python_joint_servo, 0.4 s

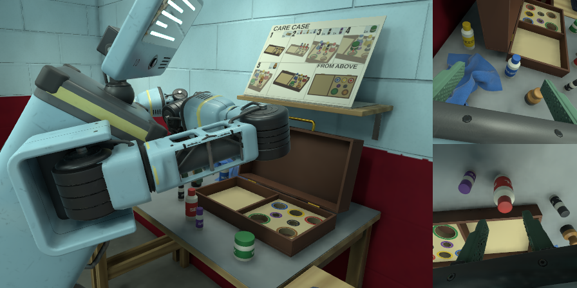R joints 132 1 -87 117 -93 87 -95, 335 89 141, 22 14 -97, -54 84 0, 50. L joints 74 88 -35 90 -41 70 -67, 501 454 204, 40 -73 -55, -88 -47 -1, 110. Torso joints 350. Base. Camera 104 -770 477, 33 91 -25, 94 -33 3
right.servo_j([2.305, 0.018, -1.513, 2.049, -1.631, 1.510, -1.664])
right.gripper.move(0.050)
left.servo_j([1.286, 1.532, -0.603, 1.572, -0.720, 1.226, -1.161])
left.gripper.move(0.110)
torso.move(0.350)
base.move(0.000, 0.000, 0.000)

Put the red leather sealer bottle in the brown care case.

right.servo_j([2.256, 0.007, -1.580, 2.061, -1.709, 1.476, -1.638])
right.gripper.move(0.040)
left.servo_j([1.285, 1.533, -0.604, 1.572, -0.719, 1.226, -1.162])
